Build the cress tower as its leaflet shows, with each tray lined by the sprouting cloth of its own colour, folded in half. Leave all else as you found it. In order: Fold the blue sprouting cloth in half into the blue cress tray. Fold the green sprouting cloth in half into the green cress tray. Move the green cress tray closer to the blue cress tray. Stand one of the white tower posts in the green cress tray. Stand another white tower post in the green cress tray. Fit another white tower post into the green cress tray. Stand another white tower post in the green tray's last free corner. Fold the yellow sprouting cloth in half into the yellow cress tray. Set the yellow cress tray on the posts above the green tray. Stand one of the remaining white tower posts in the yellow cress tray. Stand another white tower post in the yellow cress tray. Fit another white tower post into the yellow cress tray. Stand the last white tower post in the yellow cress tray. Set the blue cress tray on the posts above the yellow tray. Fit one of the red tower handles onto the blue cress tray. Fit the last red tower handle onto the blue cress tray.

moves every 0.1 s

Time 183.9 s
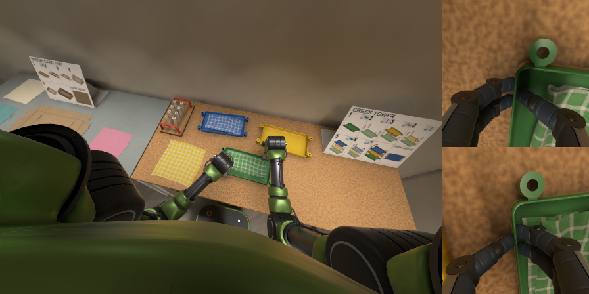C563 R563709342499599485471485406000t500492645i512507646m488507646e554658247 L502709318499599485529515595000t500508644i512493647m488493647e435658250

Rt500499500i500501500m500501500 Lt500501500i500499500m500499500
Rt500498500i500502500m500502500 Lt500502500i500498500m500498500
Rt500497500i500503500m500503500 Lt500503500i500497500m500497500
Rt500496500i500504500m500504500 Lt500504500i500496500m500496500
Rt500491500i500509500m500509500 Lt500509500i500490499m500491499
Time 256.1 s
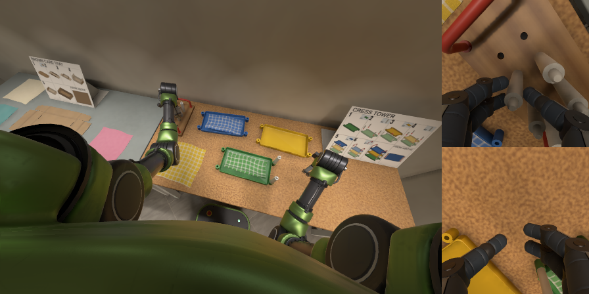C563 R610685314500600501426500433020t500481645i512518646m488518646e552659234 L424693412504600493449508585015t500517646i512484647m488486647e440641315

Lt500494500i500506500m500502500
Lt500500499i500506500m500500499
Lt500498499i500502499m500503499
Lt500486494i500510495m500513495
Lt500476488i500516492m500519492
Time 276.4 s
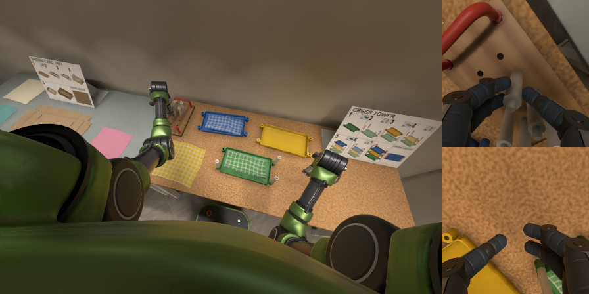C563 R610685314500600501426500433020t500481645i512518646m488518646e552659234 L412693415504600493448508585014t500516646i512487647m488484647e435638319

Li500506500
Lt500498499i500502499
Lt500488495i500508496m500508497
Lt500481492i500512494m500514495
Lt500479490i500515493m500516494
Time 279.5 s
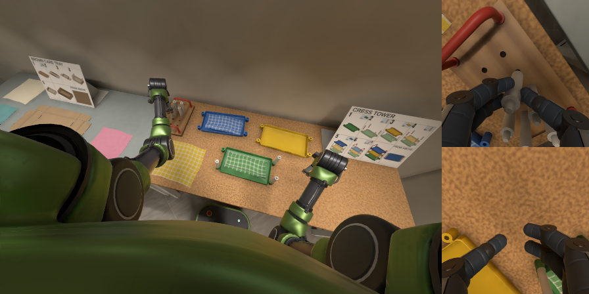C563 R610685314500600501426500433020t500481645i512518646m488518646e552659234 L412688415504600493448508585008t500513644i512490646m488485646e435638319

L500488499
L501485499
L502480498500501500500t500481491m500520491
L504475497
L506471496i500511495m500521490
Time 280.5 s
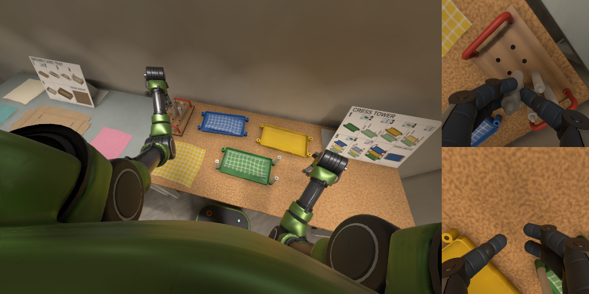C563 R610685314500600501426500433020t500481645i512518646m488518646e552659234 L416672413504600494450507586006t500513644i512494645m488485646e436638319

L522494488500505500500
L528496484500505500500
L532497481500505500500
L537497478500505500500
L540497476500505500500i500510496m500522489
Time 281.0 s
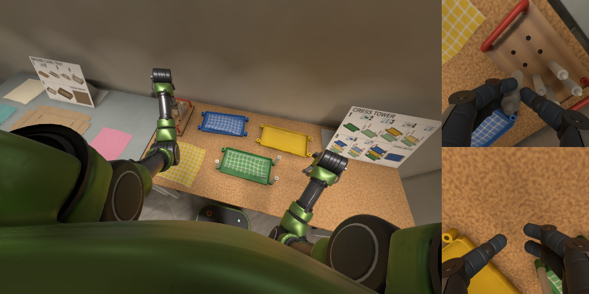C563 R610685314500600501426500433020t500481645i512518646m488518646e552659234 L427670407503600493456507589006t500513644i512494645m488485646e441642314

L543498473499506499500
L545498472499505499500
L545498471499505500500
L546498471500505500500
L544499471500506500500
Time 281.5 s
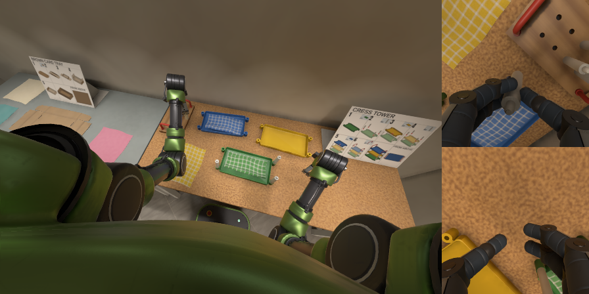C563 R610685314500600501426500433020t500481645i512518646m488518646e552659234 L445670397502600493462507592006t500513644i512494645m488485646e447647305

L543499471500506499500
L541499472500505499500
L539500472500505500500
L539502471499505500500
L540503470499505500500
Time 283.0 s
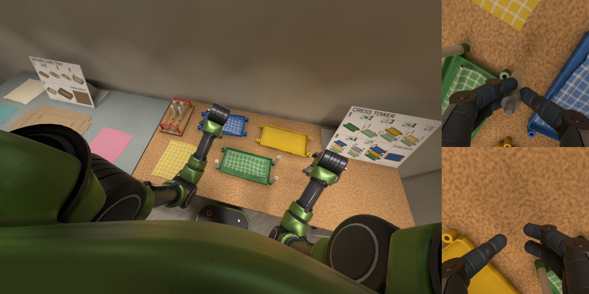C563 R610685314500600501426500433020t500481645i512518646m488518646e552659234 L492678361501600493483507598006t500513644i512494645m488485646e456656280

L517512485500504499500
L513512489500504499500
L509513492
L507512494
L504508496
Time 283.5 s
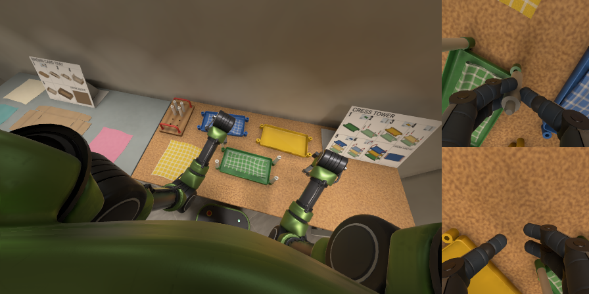C563 R610685314500600501426500433020t500481645i512518646m488518646e552659234 L498683357501600492488508599006t500513644i512494645m488485646e456657276

hold
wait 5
L499500500
Li500508497m500524488
hold
hold
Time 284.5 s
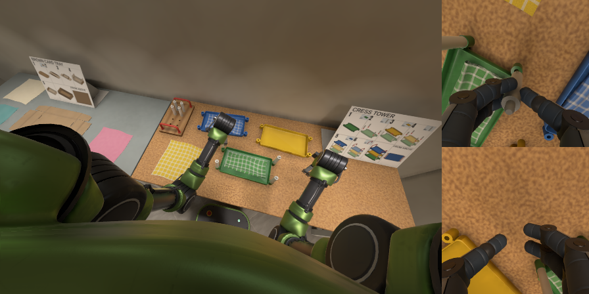C563 R610685314500600501426500433020t500481645i512518646m488518646e552659234 L499684357501600492488508599006t500513644i512494645m488485646e456657276

L500502498
L500505498
L500506498
L500506498
hold
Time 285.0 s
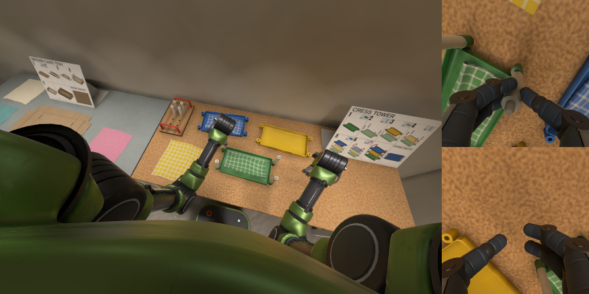C563 R610685314500600501426500433020t500481645i512518646m488518646e552659234 L499686356501600492488508599006t500513644i512494646m488485646e455657275

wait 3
L499500500
L499501500
L499502500499500500500
L499503499
L499503499498500500500
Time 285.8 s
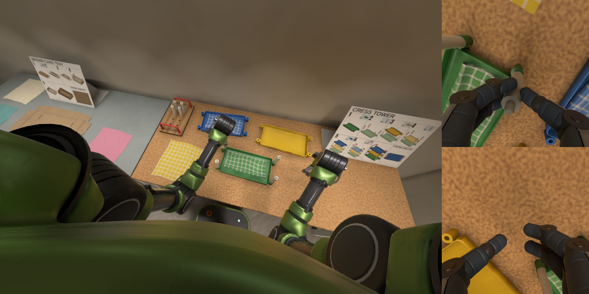C563 R610685314500600501426500433020t500481645i512518646m488518646e552659234 L499687356501600491488509599006t500513644i512494646m488485646e455657275

L499503499
L499502499
L499502499
L499502499
L499503499t500482492m500525487
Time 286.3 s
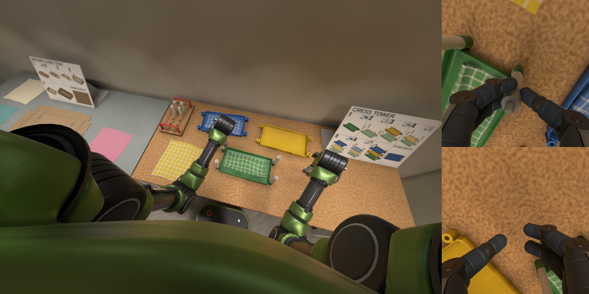C563 R610685314500600501426500433020t500481645i512518646m488518646e552659234 L499688356501599490488510599006t500513644i512494646m488485646e455657276

L499503499
L499503499
L500504499
L500504499
L500504499
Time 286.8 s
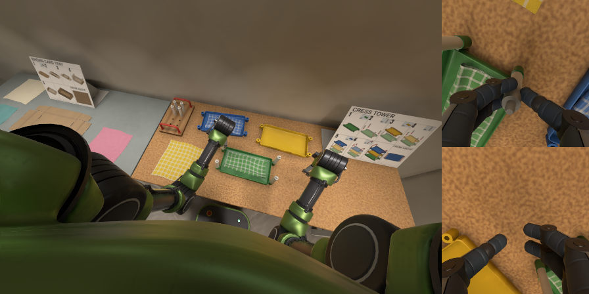C563 R610685314500600501426500433020t500481645i512518646m488518646e552659234 L499690356501599490488510599006t500513644i512494646m488485646e455657275

L499504499
L499504499
L499504499
L499504500
Lt500480491i500508496m500526486
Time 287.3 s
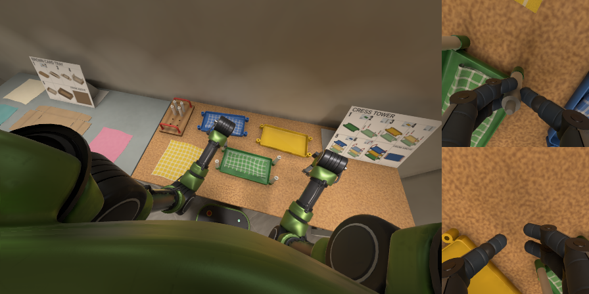C563 R610685314500600501426500433020t500481645i512518646m488518646e552659234 L499691356501600490488510599006t500513644i512494645m488485646e455658275

L499504499t500477489i500511495m500528484
Lt500475487i500513494m500530483
Lt500473485i500514493m500531481
Lm500531482
Lt500474486
hold
L499502499
L499500499
L499499499
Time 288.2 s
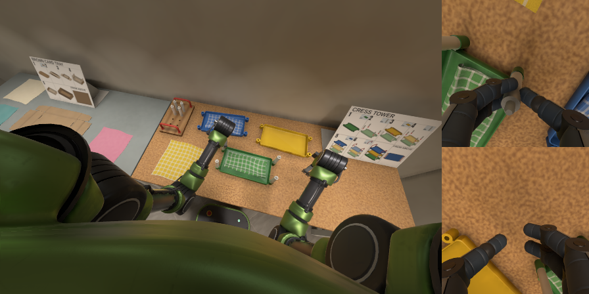C563 R610685314500600501426500433020t500481645i512518646m488518646e552659235 L499691357501600490488510599005t500512644i512494645m488485645e455658275

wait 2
Lt500476488i500511495m500530483
Lt500482492i500507498m500526486
Lt500483493i500506498
Lt500487494i500504498m500520490
Lt500495498i500502499m500507497
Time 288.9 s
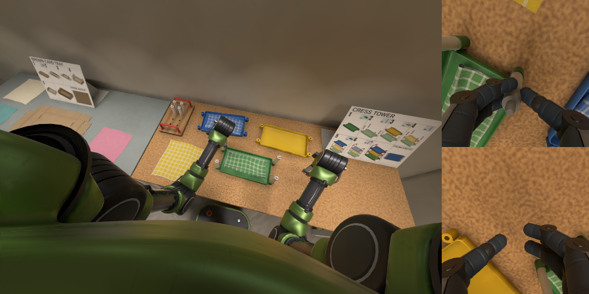C563 R610685314500600501426500433020t500481645i512518646m488518646e552659234 L499691356501600490488510599007t500513644i512494645m488485645e455658275

Lt500500499i500499500m500499500
Lt500502500i500498500m500498500
Lt500503500i500497500m500497500
Lt500504500i500495500m500497500
Lt500510501i500482501m500490500
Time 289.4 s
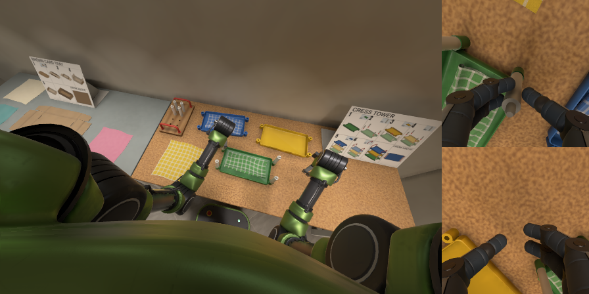C563 R610685314500600501426500433020t500481645i512518646m488518646e552659234 L499691356501599490488510599015t500517644i512490645m488481646e455658275

Lm500492501
Li500488501m500496501
hold
hold
Lt500501500
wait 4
L500498500
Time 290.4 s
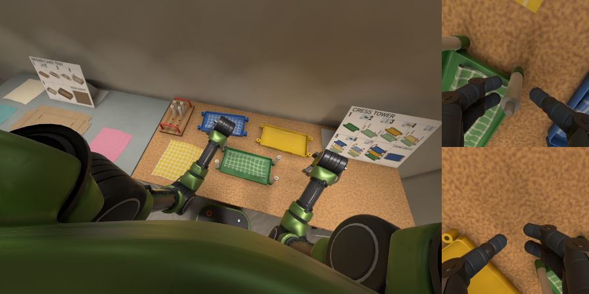C563 R610685314500600501426500433020t500481645i512518646m488518646e552659234 L499691356501599490488510599033t500526645i512476647m488475647e455658275

L500494500
L499489499
L499485499
L499484499
L499488499
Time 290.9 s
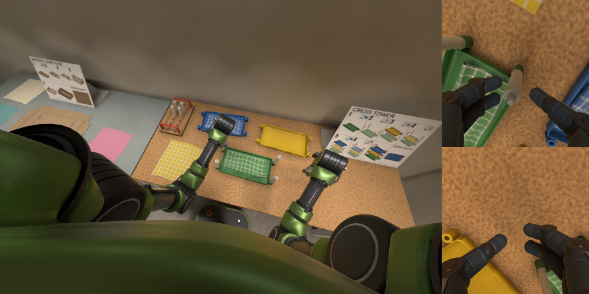C563 R610685314500600501426500433020t500481645i512518646m488518646e552659234 L499687356501600490488510599033t500526645i512476647m488475647e455657276

L499493499
hold
hold
hold
R499497500t500495500i500504500m500505500 L500498499
R498494500500499500500t500493500i500507500m500507500 L500497499
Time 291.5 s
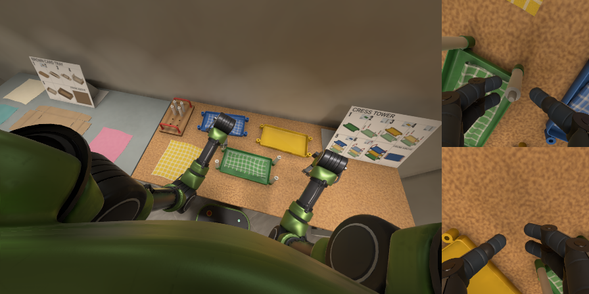C563 R609684314500600501426500433024t500479645i512520646m488520646e552659234 L499686356501599490488510599033t500526645i512476647m488475647e456657276

R496490501500498500500i500506500 L500495499
R494486501500497500500 L499493499
R492483502500496500500 L499491499
R490480503500495500500 L499490499
R487480504500495500500 L499488499
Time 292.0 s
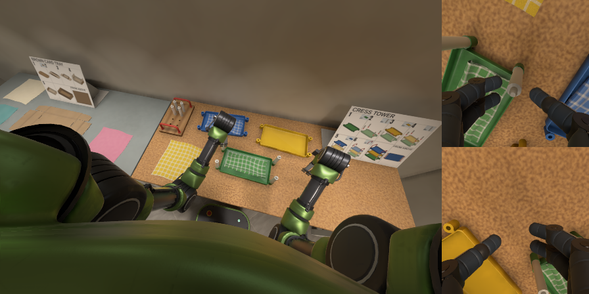C563 R607679315500600501429500429033t500474645i512525647m488525646e553659236 L499683356501600490488510599033t500526645i512476647m488475647e456657277

R484482505500494500500 L499488499
R480487506500493500500 L499488499
R478492507500491500500 L500489499
R475497508500490500500 L500490500
R473499508500490500500 L500492499
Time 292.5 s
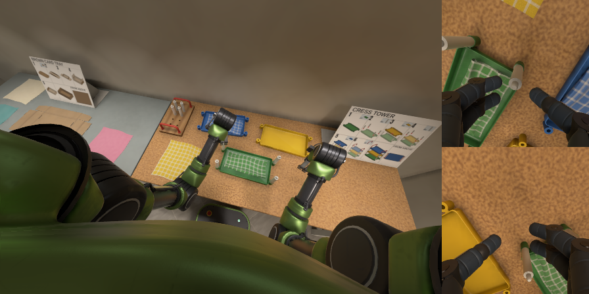C563 R599675318500600500437500422033t500474645i512525647m488525646e553659236 L499679356501600490488510599033t500526645i512476647m488475647e457657278

R470499509500490500500 L499493498501503500500
R468499510500490500500 L499494497502506500500
R465499511500489500500 L499495496503508500500
R462500512500489501500 L499495495503509500500
R459500513500489501500 L498496494503509500500
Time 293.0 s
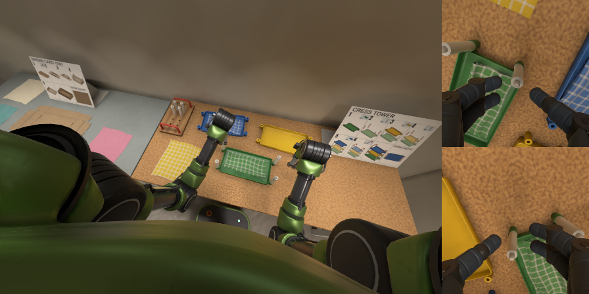C563 R585675323500600500450500414033t500474645i512525647m488525646e553659235 L499677355500600493497507600033t500526645i512476647m488475647e457657277

R457500514500490501500 L498496493503509499500
R455499515500490500500 L498496491503509499500
R452499515501490500500 L498497490502509500500
R450499516501490500500 L499497489502509500500
R448499516500490501500 L499497489502509500500
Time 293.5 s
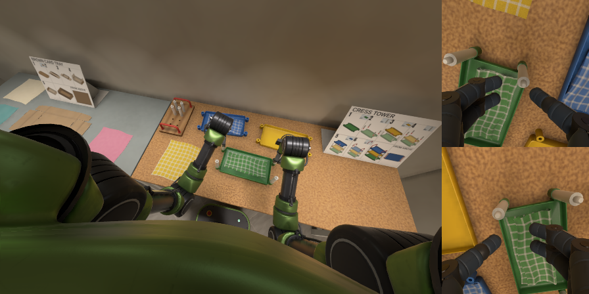C563 R567675330501600500462501407033t500474645i512525647m488525646e553659236 L498675352500600496509504600033t500526645i512476647m488475647e454658273

R450499516500490501500 L499498488503508500500
R453499515500491501500 L498499489503507500500
R459500513500492500500 L498499490502506500500
R464500511500494500500 L498499491501505500500
R471499508500495500500 L499499493501504500500
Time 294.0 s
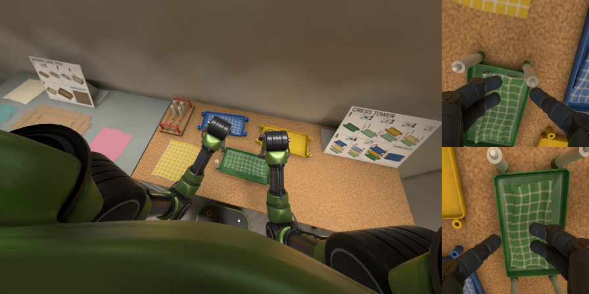C563 R549675335501600500473500404033t500474645i512525647m488525646e552659242 L498675349500600499519501598033t500526645i512476647m488475647e451659269

R478499506 L499499495501503500500
R486499503501498501500
hold
hold
hold
hold
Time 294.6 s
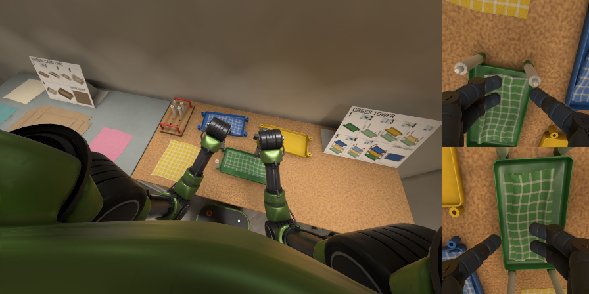C563 R545675337500600501476501403033t500474645i512525647m488525646e552659244 L498675348500600500520500598033t500526645i512476647m488475647e451659268

B499502500
B497509499
B495520497
R497499499 B492531496
L495500499500501499500 B488541495
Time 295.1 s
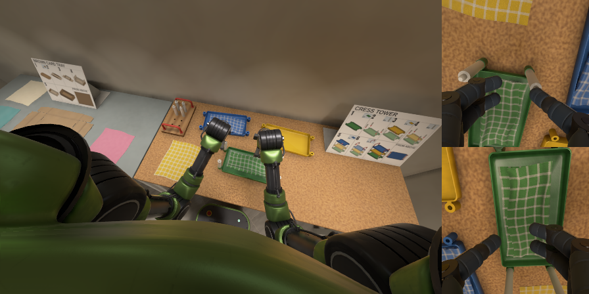C562 R545672336499600501475500403033t500474645i512525647m488525646e551656243 L498672347499600500521500598033t500526645i512476647m488475647e450656267

L495500499 B485549494
B484557493
B483562492
B482566491
B481567491
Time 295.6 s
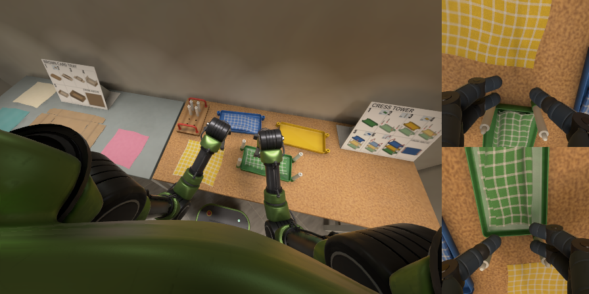C563 R544671333500600501475501403033t500474645i512525647m488525646e550655239 L497671344500600500522500598033t500526645i512476647m488475647e449655263

B481568491
B481567491
B482564492
B483559493
B485552493
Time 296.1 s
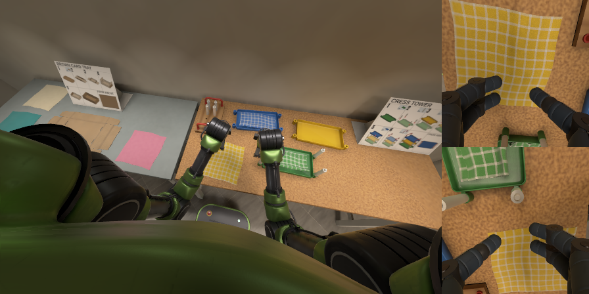C563 R549670334500600501476501403033t500474645i512525647m488525646e557654241 L502670345500600500521500598033t500526645i512476647m488475647e455654264

B488545494
B490536495
B493526497
B496515498
hold
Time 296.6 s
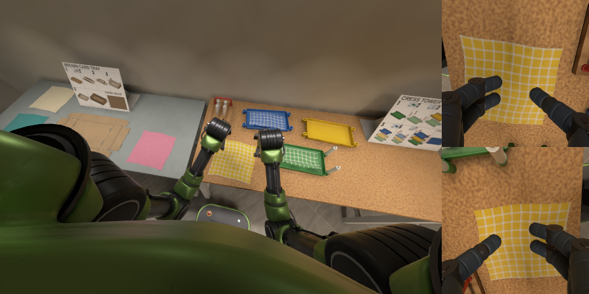C563 R546672332500600501476501403033t500474645i512525647m488525646e554656238 L499672342500600500521500598033t500526645i512476647m488475647e453656262

hold
hold
hold
hold
hold
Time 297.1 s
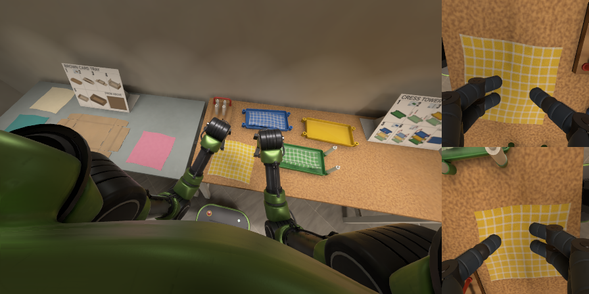C563 R545672332500600501476501403033t500474645i512525647m488525646e552656238 L498672342500600500521500598033t500526645i512476647m488475647e450656262

hold
hold
hold
R500502499 L500502499
R498505499 L498505499
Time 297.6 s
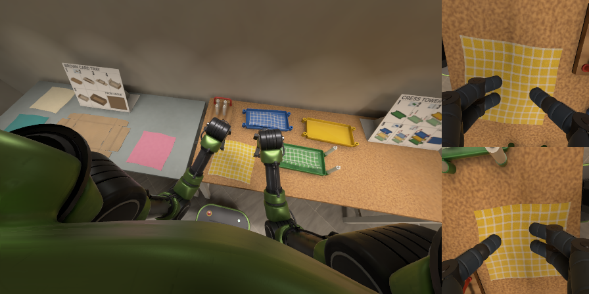C563 R546672332500600501476501403033t500474645i512525647m488525646e553656238 L499672342500600500521500598033t500526645i512476647m488475647e451656262

R496510498 L497510499
R495513498 L496513500
R495517498 L495517500
R494520499499500500500 L495520500500501500500
R494524499 L494523500
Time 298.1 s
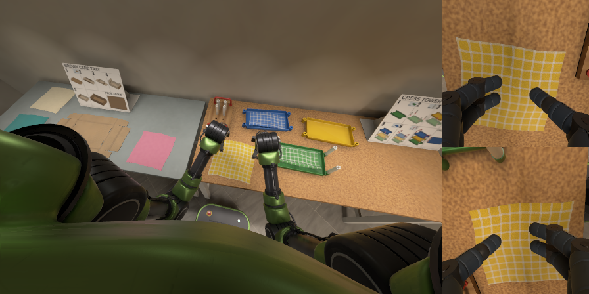C563 R544678331500600500476500403033t500474645i512525647m488525646e553656236 L497678343500600500521500598033t500526645i512476647m488475647e450656259

R493526499 L494526500499501500500
R493528498500501500500 L494527501
R493528498500501500500 L494527501
R494527499 L495527500
R496526499499500500500 L497526500500501500500
